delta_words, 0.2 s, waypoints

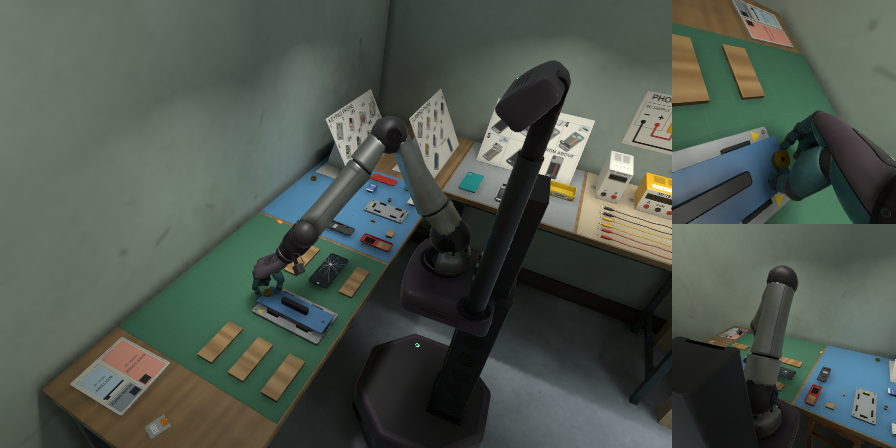R -154 965 888, 1 100 2, -99 1 -17, 20, tips 15 22 124, 15 72 126, 7 43 74, -10 40 66, -21 39 60. Base. Camera 1012, 3 62 79, 100 -5 0

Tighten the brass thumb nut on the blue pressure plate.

R left 2 up 1 away 2 tipnear 1 ccw 18 open 1t500500500i500499500m500500500r500500500l500500500 B500499500
